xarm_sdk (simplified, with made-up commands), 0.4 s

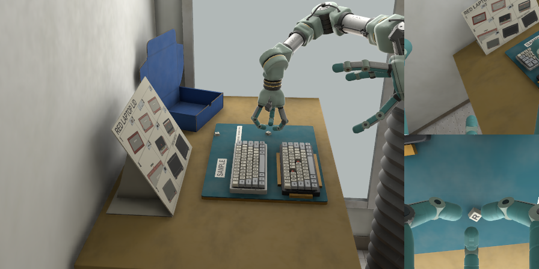R 313 -522 45, 1 -1 -100, 36 -93 2, 26, tips 0 -21 133, 18 10 133, -18 10 132. L 483 40 402, 68 -63 -37, -67 -74 5, 142, tips 0 82 147, 71 -41 147, -71 -41 147. Camera 1205 839 802, -38 -82 -43, -90 43 -2
right.set_servo_cartesian([313.4, -521.6, 45.3, 179.1, -0.5, 20.8])
right.set_gripper_position(154)
right.move_thumb(0.0, -20.8, 132.8)
right.move_index(18.2, 10.3, 132.8)
right.move_middle(-18.2, 10.4, 132.4)
left.set_servo_cartesian([482.9, 39.8, 402.0, 172.4, -68.2, -34.8])
left.set_gripper_position(850)
left.move_thumb(0.0, 82.0, 146.6)
left.move_index(71.1, -41.0, 146.5)
left.move_middle(-71.1, -41.0, 146.5)

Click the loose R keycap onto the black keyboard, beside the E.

right.set_servo_cartesian([305.7, -544.1, 22.2, 179.8, 0.0, 17.9])
right.set_gripper_position(155)
right.move_thumb(0.0, -20.9, 133.1)
right.move_index(17.5, 9.9, 132.3)
right.move_middle(-17.8, 9.9, 132.6)
left.set_servo_cartesian([483.2, 40.0, 401.9, 172.2, -68.3, -34.7])
